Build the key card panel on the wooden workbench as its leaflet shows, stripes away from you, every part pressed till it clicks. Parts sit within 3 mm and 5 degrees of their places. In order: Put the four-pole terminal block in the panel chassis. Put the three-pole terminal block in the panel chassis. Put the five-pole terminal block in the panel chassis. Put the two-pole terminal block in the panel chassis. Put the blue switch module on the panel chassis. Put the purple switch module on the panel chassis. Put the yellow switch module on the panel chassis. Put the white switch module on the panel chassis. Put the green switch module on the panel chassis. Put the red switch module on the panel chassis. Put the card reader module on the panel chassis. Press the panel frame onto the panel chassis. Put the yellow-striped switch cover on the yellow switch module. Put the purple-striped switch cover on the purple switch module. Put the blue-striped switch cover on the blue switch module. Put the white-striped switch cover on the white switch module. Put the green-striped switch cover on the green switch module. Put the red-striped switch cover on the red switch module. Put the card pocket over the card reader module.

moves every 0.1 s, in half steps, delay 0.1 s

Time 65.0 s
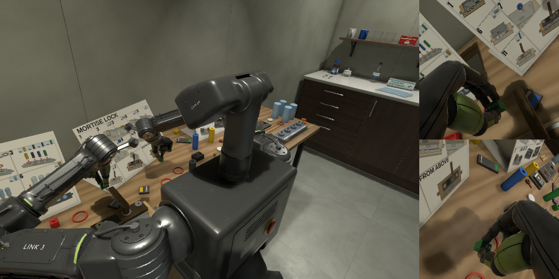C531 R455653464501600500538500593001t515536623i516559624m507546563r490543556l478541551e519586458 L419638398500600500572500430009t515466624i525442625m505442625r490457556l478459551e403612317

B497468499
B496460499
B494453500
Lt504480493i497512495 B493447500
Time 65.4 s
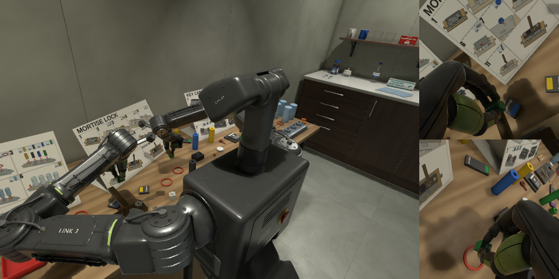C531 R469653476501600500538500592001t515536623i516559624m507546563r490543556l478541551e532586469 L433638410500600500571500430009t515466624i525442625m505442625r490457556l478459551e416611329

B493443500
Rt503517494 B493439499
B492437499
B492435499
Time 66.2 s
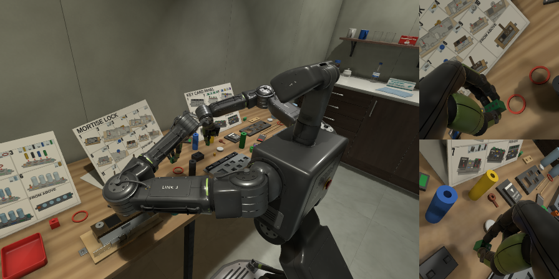C531 R513653510500600500538500592001t516536623i516559624m507546563r490543556l478541551e575586503 L477638445500600500571500430009t515466624i524443625m505442625r490457556l478459551e459612363

B494451500
R499496494502500500500 B495457500
B496466499
R497498496 B497474499
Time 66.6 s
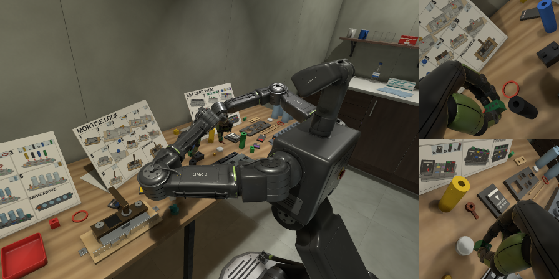C531 R528653523500600500538500592001t516536623i516559624m507546563r490543556l478541551e590586515 L492638458499600500571500430009t515466624i524443625m505442625r490457556l478459551e474612375

B498483500
hold
hold
hold
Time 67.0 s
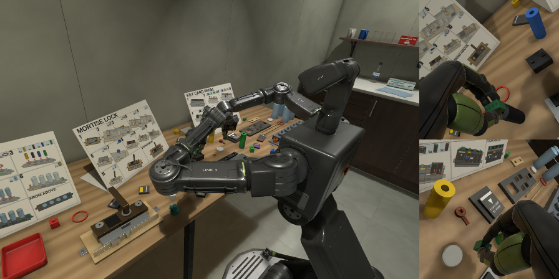C531 R531653525500600500539500592001t516536623i516559624m507546563r490543556l478541551e594586518 L495638460500600500571500430009t515466624i524443625m505442625r490457556l478459551e478612378

hold
hold
hold
hold
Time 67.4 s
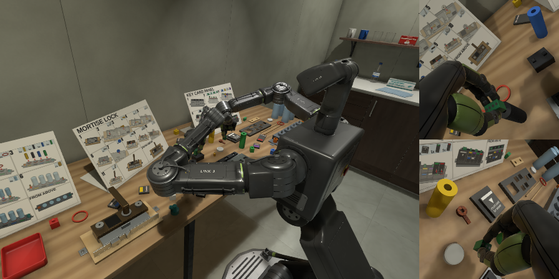C531 R531653525501600500538500592001t516536623i516559624m507546563r490543556l478541551e594586518 L495638460500600500571500430009t515466624i524443625m505442625r490457556l478459551e478612378

hold
hold
R507498494500488500500
R514498489500474500500
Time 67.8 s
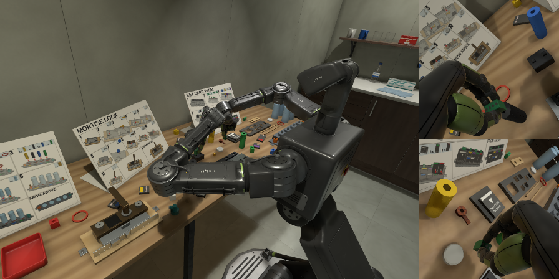C531 R531653524501600500535499594001t516536623i516559624m507546563r490543556l478541551e595586518 L495638460500600500571500430009t515466624i524443625m505442625r490457556l478459551e478612378

R519500482500460500500
R522500477498448500500 L504498501
R526500476498442500500e555486521 L510504508495500495500
R525500474500440502500e559486521 L516512517490500490500
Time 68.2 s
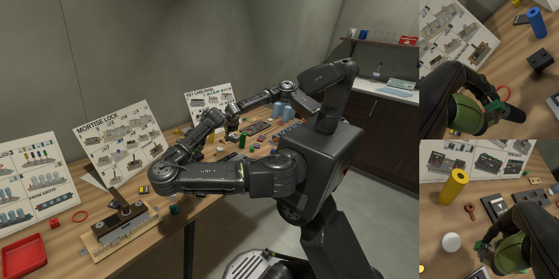C531 R536653520501600500499500600001t516536623i516559624m507546563r490543556l478541551e605583522 L496639460501600499571498430009t515466624i524443625m505442625r490457556l478459551e478612379

R525500474500440502500e559494519 L521518524485500487500
R525502474498440500500e563496518 L524522528483500485500
R525504474498440500500 L521518524487500486500
R525510474498440500500 L515512515490500490500
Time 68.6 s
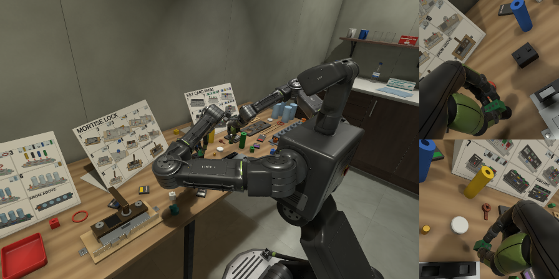C531 R541654515500600500454500589001t516536623i516559624m507546563r490543556l478541551e618582526 L501643466512599488570483431009t515466624i524443625m505442625r490457556l478459551e479613389

R522522477500448500500 L509506506
R518534480500458500500 L504500501500500498500
R512538487498476500500 L500498498
R505534495498492500500e503516504
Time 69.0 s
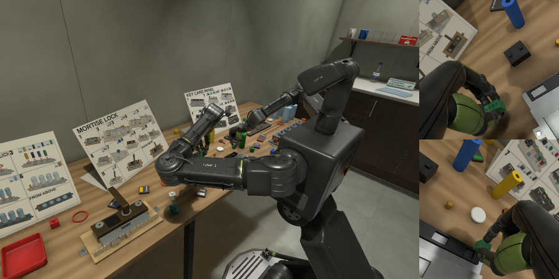C531 R545661511500600500429500570001t516536623i516559624m507546563r490543556l478541551e627587528 L502644467515598485569479431009t515466624i524443625m505442625r490457556l478459551e480613390

R500520498
R500504498
Lt502480492m500507497
hold
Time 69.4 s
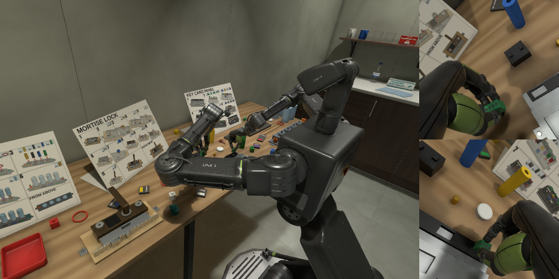C531 R544664511500600500429500570001t516536623i516559624m507546563r490543556l478541551e626588528 L502644467515598485569479431009t515466624i524443625m505442625r490457556l478459551e480613390

hold
hold
L500498498
L498498498
hold
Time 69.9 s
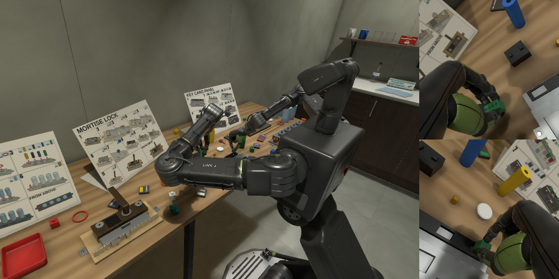C531 R544664511500600500429500570001t516536623i516559624m507546563r490543556l478541551e626588528 L502644467515598485569479431009t515466624i524443625m506441625r490457556l478459551e480613390

hold
hold
R500500500500500498500
R500504500501502494500
R500508500500502492500
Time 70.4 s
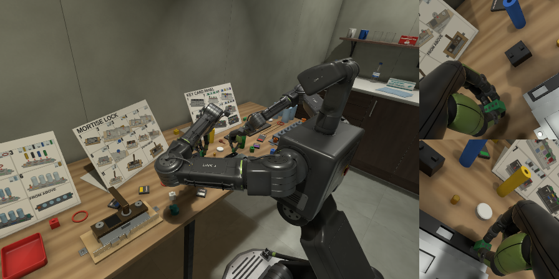C531 R544664511501600500429501570001t516536623i516559624m507546563r490543556l478541551e625588528 L501644467515598485569479431009t515466624i524443625m506441625r490457556l478459551e480613390

R500510500
R500510498
R502508498
R502508500
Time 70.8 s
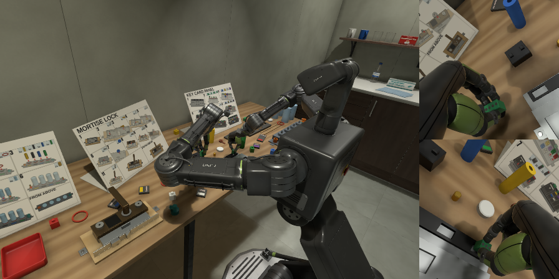C531 R544667511504600499429504571001t516536623i516559624m507546563r490543556l478541551e623589528 L501644467515598485569479431009t515466624i524443625m506441625r490457556l478459551e480613390

R502508500
R502510498
R500512500 Lt504480493
R500510500
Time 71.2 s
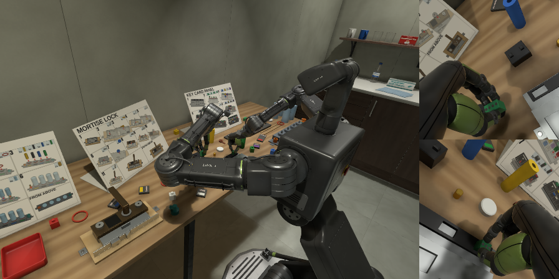C531 R544669511504600499429503571001t516536623i516559624m507546563r490543556l478541551e623590528 L501644467515598485569479431009t515466624i524443625m506441625r490457556l478459551e480613390

R502510500
R502514500
R502518500
R504522499
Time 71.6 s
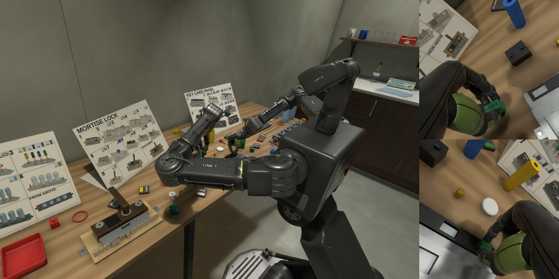C531 R544670511504600500429503571001t516536623i517559624m507546563r490543556l478541551e623591528 L501644466515598486569479431009t515466624i524443625m506442625r490457556l478459551e480613390

R504524499
R504528501
R500500500500500500500
R502496500500500498500
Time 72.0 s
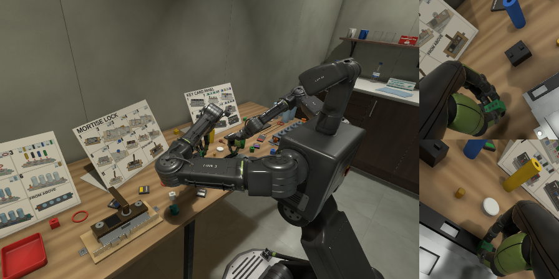C531 R544671511503600500429502571002t516535623i517558623m507546563r490543556l478541551e623592528 L502644466515598486569479431009t515466624i524443625m506442625r490457556l478459551e480613390

hold
hold
Rt501519493
hold
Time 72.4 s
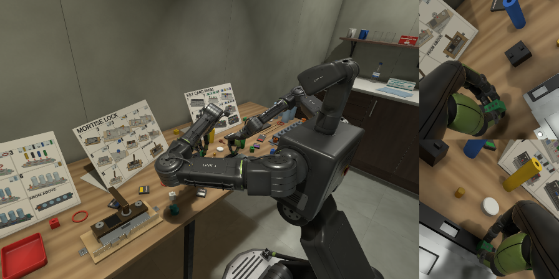C531 R544670511504600500429503571002t516534624i517558624m507545563r490543556l478541551e623592528 L501644467515598485569479431009t515466624i524443625m506442625r490457556l478459551e480613390

R502498500
R504496499
R502492500
hold
hold
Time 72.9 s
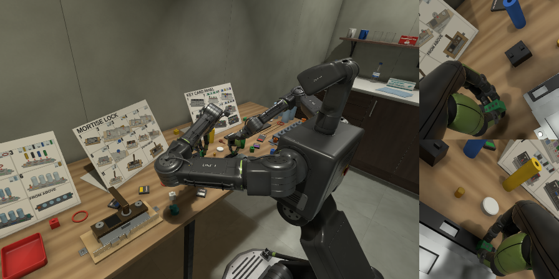C531 R544670511504600500429503571002t516534624i517558624m507545563r490543556l478541551e623591528 L501644467515598485569479431009t515466624i524443625m506442625r490457556l478459551e480613390

R502498498
hold
hold
hold
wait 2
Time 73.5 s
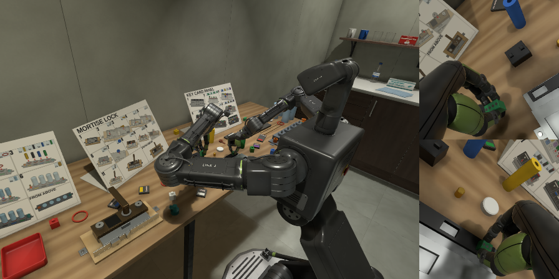C531 R544670511504600500429503571003t516534624i517558624m507545563r490543556l478541551e623592528 L501644467515598485569479431009t515466624i524443625m506442625r490457556l478459551e480613390

hold
hold
Rt501517494
Rt501508498i501493498
Rt500499500i500501500
Rt500498500i500502500
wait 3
R502488500
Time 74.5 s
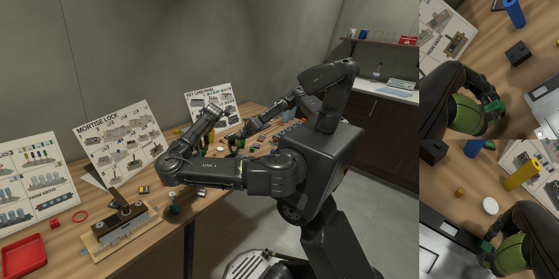C531 R544670511504600500429503571005t516532624i517561624m507545563r490543556l478541551e623592528 L501644467515598485569479431009t515466624i524443625m506442625r490457556l478459551e480613390

R502470500
R502450498
R502438498t500498500m500500502r500499502l500499502
R515434511t499497500i499502501m500498507r500498506l501498505
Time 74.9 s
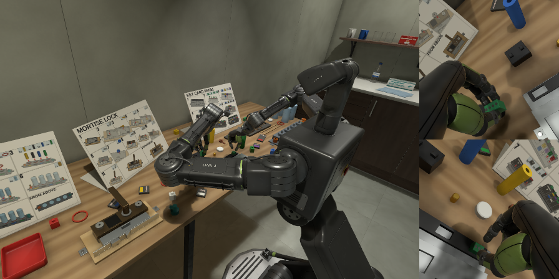C531 R545661511504600500429503571006t516532624i517560624m507545563r490543556l478541551e626587528 L501644467515598485569479431009t515466624i524443625m506442625r490457556l478459551e480613390

R533432530i499503501m500499504r500499504l500499504e561468498
R550440545498500502500m500499506r500497504e585474495 L512500508
R560448555499500504500m499501504r500498504l500500502 L528504525
R565456560i499501500 L544512544
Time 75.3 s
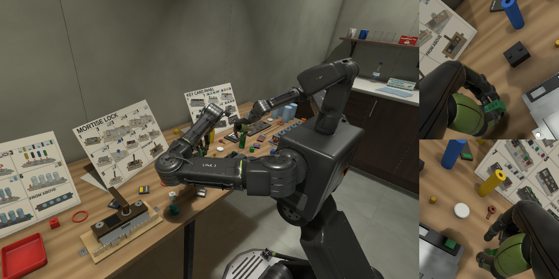C531 R554648521502600500429502571009t515530624i516563625m507544570r490540562l478540556e643582527 L504645469515598485569479431009t515466624i524443625m506442625r490457556l478459551e481614393

R565460560500500502500m500500502 L559516561
R561464557500500502500m500500502r500500502l501500502 L569520570
R555468550500500502500 L572520571
R544472538500500502500m500500502r500501502 L572524571e547498582
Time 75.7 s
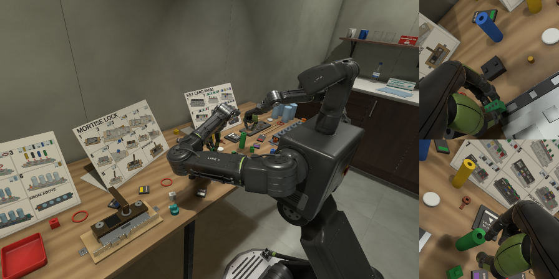C531 R568640534501600500429501571010t515530624i515564625m506544573r490539565l479540558e662586523 L518650484515598485569479431009t515466624i524443625m506442625r490457556l478459551e489616411

R532478526500500502500l500500501 L572526571e548482578
R517486515 L562532563502498500500e548486568
Rl500499501 L551544551
L533548532
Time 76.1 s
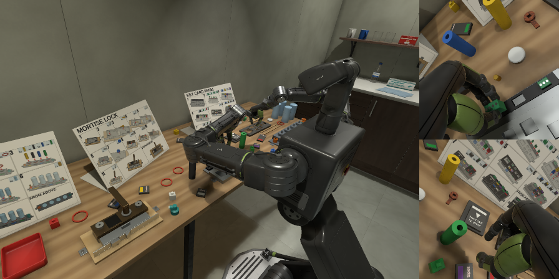C531 R573637538500600500429500571009t515530624i515564625m506544574r490540566l478539559e668588520 L532658499515598485570479432009t515466624i524443625m506442625r490457556l478459551e499615426

L515544511
L502528500
L499510496
hold
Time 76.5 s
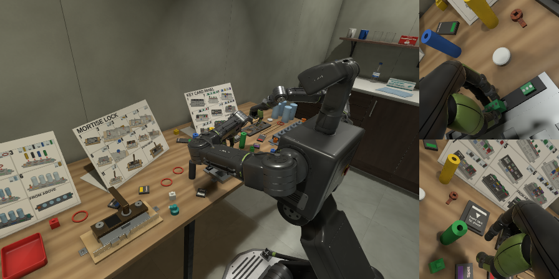C531 R573637538500600500429500571009t515530624i515564625m506544574r490540566l478539560e667588521 L534664501515598485570479432009t515466624i524443625m506442625r490457556l478459551e501618427

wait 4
R499496496 L499496496
hold
hold
R499498496 L499498496500500502500
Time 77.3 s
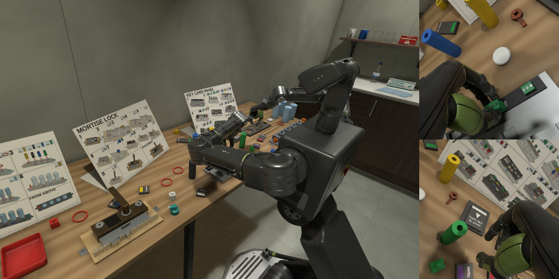C531 R573637538500600500429500571009t515530624i515564625m506544574r490540566l478539560e667588521 L534664500515598485570479432009t515466624i524443625m506442625r490457556l478459551e501618427

L499500496506498507500
L499502496511496512500
L501502496511498514500
L501500496511498514500
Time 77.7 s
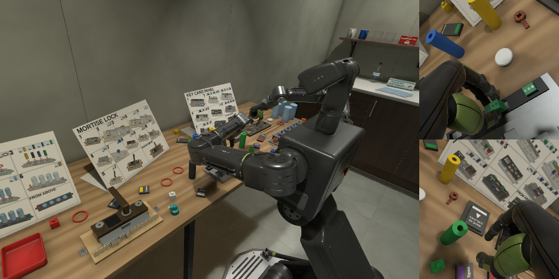C531 R572637538500600500429500571009t515530624i515564625m506544574r490540566l478539560e667588521 L534665500509599491572487432009t515466624i524443625m506442625r490457556l478459551e501619426

L501498496511496514500
L501498496511496514500
hold
hold
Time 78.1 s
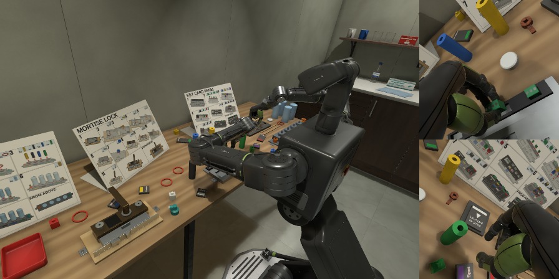C531 R572637538500600500429500571009t515530624i515564625m506544574r490540566l478539560e667588521 L533665500499600499574500433009t515466624i524443625m506442625r490457556l478459551e502619427

hold
L500500498
L498504498500500502500
L498506498
L500508498
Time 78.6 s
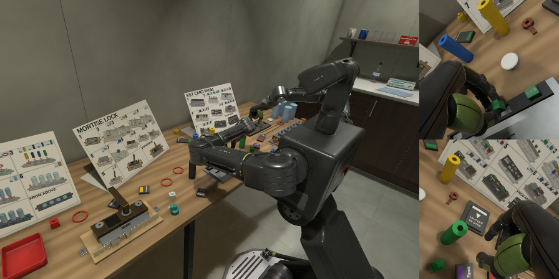C531 R572637538500600500429500571009t515530624i515564625m506544574r490540566l478539560e667588521 L533666501498600499574501433009t515466624i524443625m506442625r490457556l478459551e502620427

L502508498m500508496
L502508498
L500508498
L499508496
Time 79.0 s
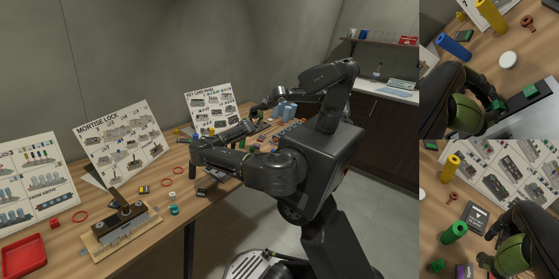C531 R572637538500600500429500571009t515530624i515564625m506544574r490540566l478539560e667588521 L533668501498600499574501433009t515466624i524443625m506442625r490457556l478459551e502621426

L499508496
L500510498
L500510498
L500508498
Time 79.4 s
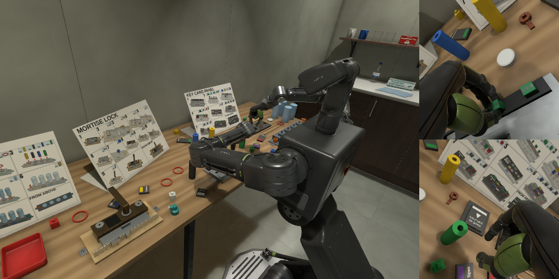C531 R572637538500600500429500571009t515530624i515564625m506544574r490540566l478539560e667588521 L533671501498600498574501433009t515466624i524443625m506442625r490457556l478459551e502622426

L500508498e500500500
L499512496
L499516496
L499520496
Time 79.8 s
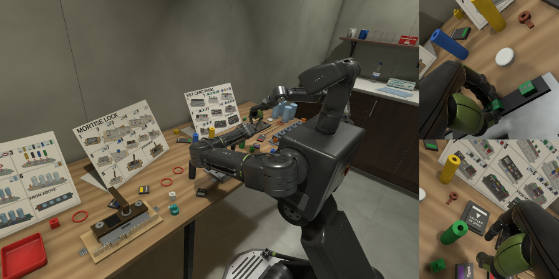C531 R573637537500600500429500571009t515530624i515564625m506544574r490540566l478539560e667588521 L533671501498600499574501433008t515466624i524443625m506442624r490457556l478459551e502622426

L499524496
L497526496t502479492i498509496m499508496
L498500500500500500500
L498498498
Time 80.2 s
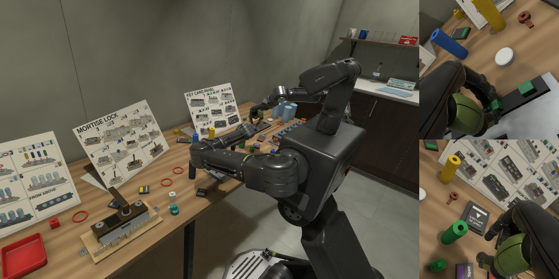C531 R573637537500600500429500571009t515530624i515564625m506544574r490540566l478539560e667588521 L533672501498600500574502433008t515466624i524443624m506442624r490457556l478459551e502622426

L498502498500500500500
hold
hold
hold
L497498496
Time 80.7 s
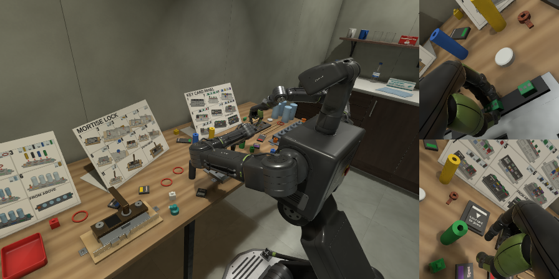C531 R573637538500600500429500571009t515530624i515564625m506544574r490540566l478539560e667588521 L533671501498600499574501433009t514466624i524443625m505442624r490457556l478459551e502622426

L497494496
hold
L498496498500500500500
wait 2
R509504514t500497500i500503500 Lt502484495i498507498m500507497
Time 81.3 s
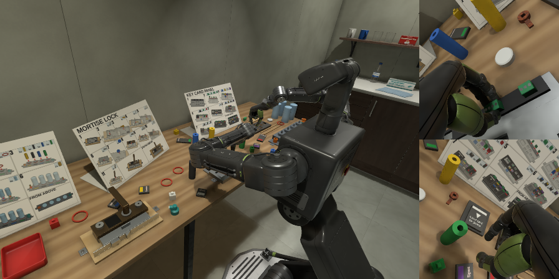C531 R572637538500600500429500571009t515530624i515564625m506544574r490540566l478539560e667588521 L533671501498600499574501433009t515466624i524443625m505442624r490457556l478459551e502622426

R521510533 Lt501495498i499502499m500502499
R533516551500502500500 Lt500501500i500499500m500499500
R540520565500504500500 Lt500503500i501497500m500497500
R546522574 Lt500503500i501497500m500497500
